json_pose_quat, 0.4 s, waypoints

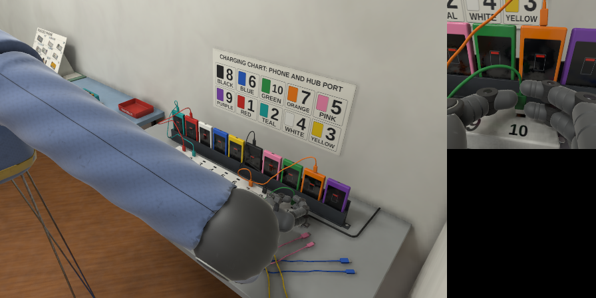R 787 -510 918, 97 20 -15, 20 -98 -2, 5, tips 0 -16 159, 15 7 162, -15 14 161. Base. Camera 39 -950 1661, 58 61 -54, 73 -69 1
{"arm": {"position": [0.787, -0.510, 0.918], "rotation": [0.072, -0.755, -0.071, -0.648], "gripper": 0.005, "thumb": [0.000, -0.016, 0.159], "index": [0.015, 0.007, 0.162], "middle": [-0.015, 0.014, 0.161]}, "base": [0.000, 0.000, 0.000]}

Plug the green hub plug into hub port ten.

{"arm": {"position": [0.784, -0.512, 0.922], "gripper": 0.000, "thumb": [0.000, -0.007, 0.154], "index": [0.015, -0.002, 0.156], "middle": [-0.015, 0.006, 0.157]}}
